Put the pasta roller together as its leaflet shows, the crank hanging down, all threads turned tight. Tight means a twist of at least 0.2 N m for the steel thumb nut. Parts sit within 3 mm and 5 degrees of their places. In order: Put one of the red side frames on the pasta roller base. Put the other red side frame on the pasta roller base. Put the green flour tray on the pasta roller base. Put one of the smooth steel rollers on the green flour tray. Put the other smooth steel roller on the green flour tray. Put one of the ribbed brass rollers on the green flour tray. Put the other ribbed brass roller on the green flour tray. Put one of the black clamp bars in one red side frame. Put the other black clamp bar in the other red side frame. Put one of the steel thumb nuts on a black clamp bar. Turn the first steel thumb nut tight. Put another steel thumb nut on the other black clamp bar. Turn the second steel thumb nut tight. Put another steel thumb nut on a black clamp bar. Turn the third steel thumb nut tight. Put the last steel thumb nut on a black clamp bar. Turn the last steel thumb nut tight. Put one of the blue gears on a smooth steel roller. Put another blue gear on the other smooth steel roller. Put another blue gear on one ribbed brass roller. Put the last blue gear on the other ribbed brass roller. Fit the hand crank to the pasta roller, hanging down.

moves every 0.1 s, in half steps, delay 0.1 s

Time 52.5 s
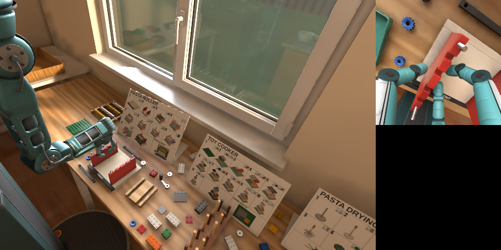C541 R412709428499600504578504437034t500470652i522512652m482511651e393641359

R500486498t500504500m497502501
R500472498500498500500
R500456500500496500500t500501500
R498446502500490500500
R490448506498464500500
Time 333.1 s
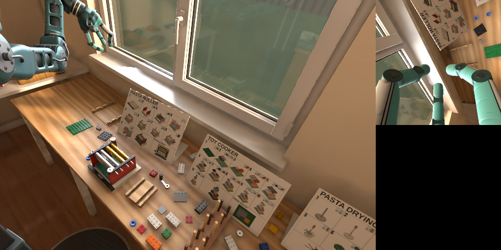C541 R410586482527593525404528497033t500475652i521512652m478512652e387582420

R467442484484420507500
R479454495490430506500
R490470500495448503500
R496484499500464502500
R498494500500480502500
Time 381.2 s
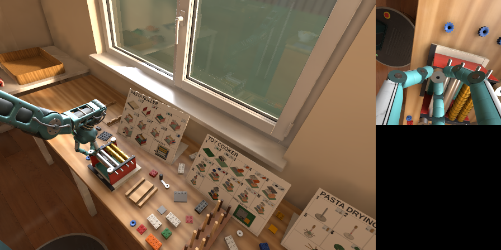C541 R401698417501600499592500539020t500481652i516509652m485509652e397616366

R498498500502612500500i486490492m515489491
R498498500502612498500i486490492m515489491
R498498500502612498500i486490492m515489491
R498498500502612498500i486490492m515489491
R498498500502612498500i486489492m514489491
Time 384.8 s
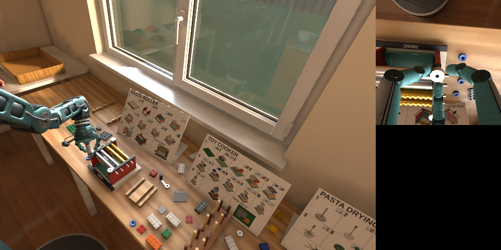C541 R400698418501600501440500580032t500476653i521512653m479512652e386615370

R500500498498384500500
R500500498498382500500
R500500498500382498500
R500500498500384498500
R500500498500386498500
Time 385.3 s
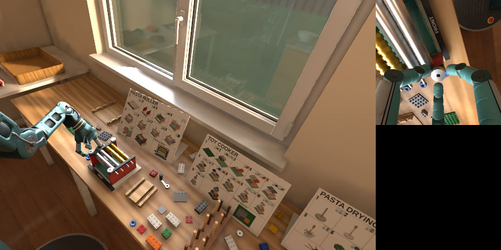C541 R400698418501600501400501494032t500476653i521512653m479512652e383622355

R500500498500388500500
R500500498500392500500
R500500500500402500500
R500500500500412498500
R502500500500434498500
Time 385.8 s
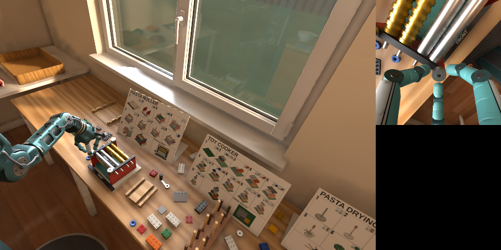C541 R400697418501600500450501413032t500476653i521512653m479512652e384626338

hold
R502500500500492500500
hold
hold
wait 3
R498502498
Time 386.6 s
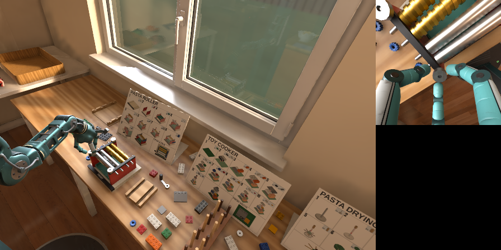C541 R400697418501600501470501405032t500476653i521512653m479512652e385627336

hold
hold
hold
R500500500500502502500t500506500i495497500m504498500
R500500500499504504500
R502500500500506502500t500506500i495497500m504498500
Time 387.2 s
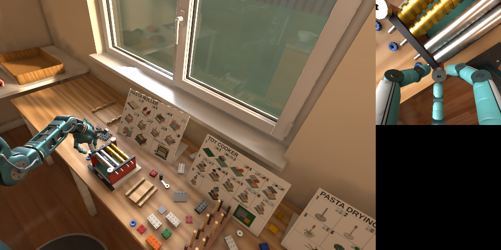C541 R400698417500600501469501405028t500478653i519511653m480511653e385627336

R500500500500514500500t500506500i499500500m504497500
R498502500498536500500t500501499i500500499m504497500
R498502500498560502500t500502499i497499499m501500500
R500502498500582500500t500507497i490494496m506497497
R500500500500596500500t500510496i488493495m508496495
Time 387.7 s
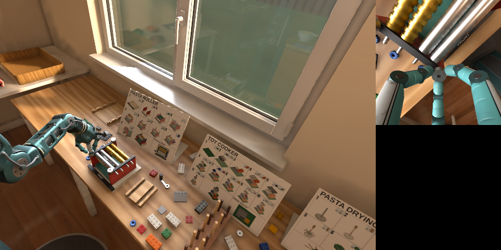C541 R400698417499600500439499421022t500481653i518510653m484509653e384626340

R500500500500604500500t500511495i488493494m510494494
R500500500500610500500t500512495i487492494m511494494
R498500500500612500500t500513494i485491492m512493493
R498498500498612500500t500514493i484490491m513492492
R498498500498612502500t500515493i483490491m514492492
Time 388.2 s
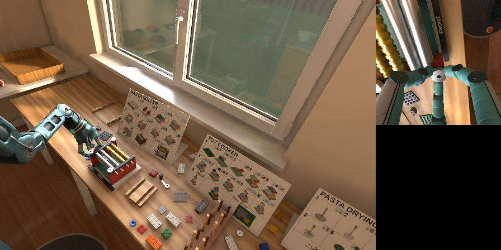C541 R400698418500600501400500498019t500482653i517510653m485508652e383623353

R498500500500612502500
R496498499500612502500
R496498499500612502500
R496498499500612502500
R496498499500610502500
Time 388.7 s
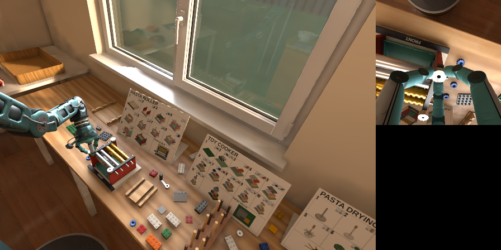C541 R401698418500600501448500585019t500483652i516510653m485508652e387614372

R498498500500586502500
R498498500500556502500
R498498500500540500500t500513494i484491491m512492493
R498498500500538500500t500514493i482490490m514492492
R500498500500538502500
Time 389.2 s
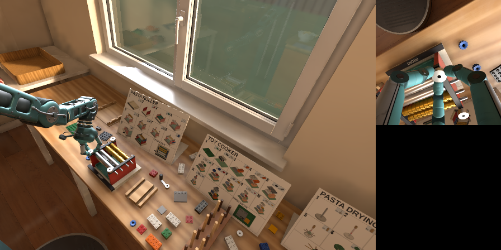C541 R400698417500600500516500599019t500483652i517510653m485508652e393609377

R500498500502538500500
R500498500502560500500t500513494i484490491m512493493
R500498500502590500500t500510496i487492494m509494496
R500498502500606500500m509494496
R500498502500610500500t500511495i486492493m509494495
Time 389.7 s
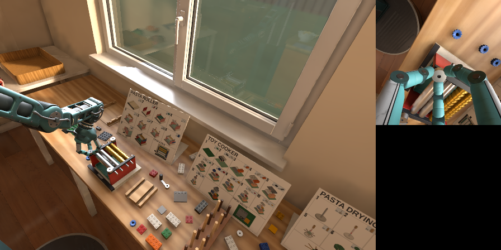C541 R400698417500600500572500569019t500483653i517510653m485509652e397613370

R502500502502612500500t500513494i484491492m511493494
R502500500502612500500t500514493i483490490m513492492
R502498500502612500500t500515493
R502498502500612500500m513492492
R502498502500612500500i483490490m513492492
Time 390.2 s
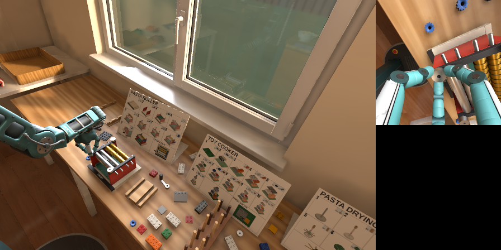C541 R400698417500600500596500472019t500483653i516509653m485508652e393623351

R502498502502610500500
R502498502502606498500
R502498502500602498500
R500498500500592500500
R500498500502582500500
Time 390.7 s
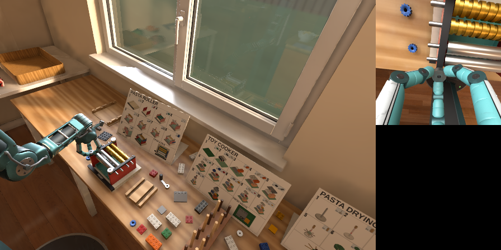C541 R400698417500600499537499407019t500483653i517510653m485509652e388626340

R500498502502558500500
R500498502502528500500
R500498500
hold
hold
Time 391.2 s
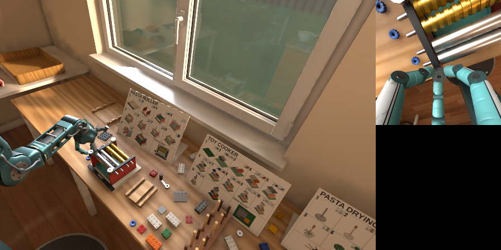C541 R400698417500600501495501400019t500483653i517510653m485508652e386627336

hold
R500498500498498500500t500511495i486492493m510494495
R500498500498492500500t500504499i495497498m503498499
R502498500498464500500t500499500i501500500m499500500
R502498500500434500500t500499500m499501500
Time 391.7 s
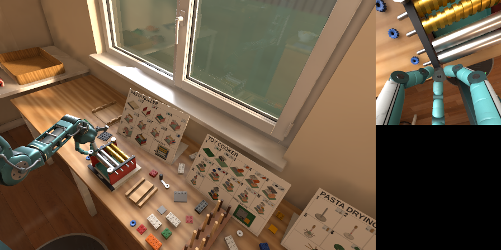C541 R400698417500600500497500400020t500483653i517510653m485509652e386626337

R502498500500414500500t500498499i501501499m499501499
R500500500500400500500t500498499i502501499m499501499
R500500500500392502500t500494499i505503499m496502499
R500500500500386502500i504502500m495503500
R502500500500384502500t500496500i502501500m497502500
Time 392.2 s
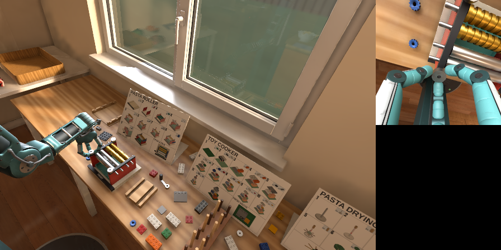C541 R400698417501600500577499436029t500478652i521512652m481511652e392624348

R500500500498382502500m499501501
R500500500498382500500
R500500502500382500500
R500500500498384500500
R500498500498384500500
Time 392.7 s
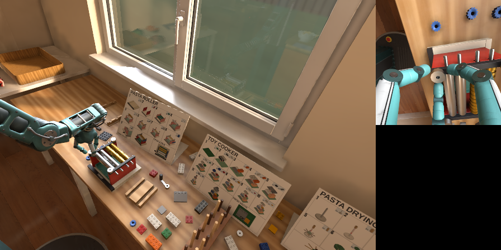C541 R400698418501600501592499540033t500475652i522513652m479512653e397615368

R498498500498384502500
R498500500498384502500
R498500502500384500500
R498498502500382500500
R498500498500382500500
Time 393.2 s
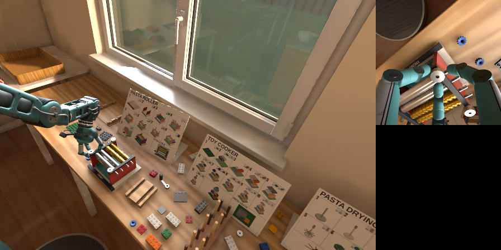C541 R400698418500600500518500598033t500475652i522513652m479512653e393609378

R500500498500382500500
R500500498500382500500
R500500500500384498500
R498500500500384498500
R498500498500384500500
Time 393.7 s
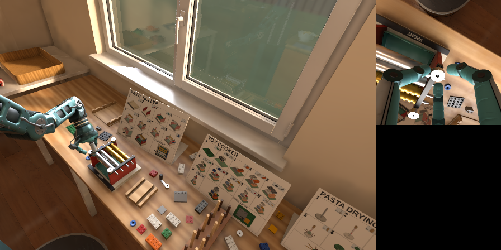C541 R400698418500600500414500551033t500475652i522513652m479512653e384619363

R500500498500384500500
R500500498500382500500
R500500498500384500500
R500500498502390500500
R500500498502396500500
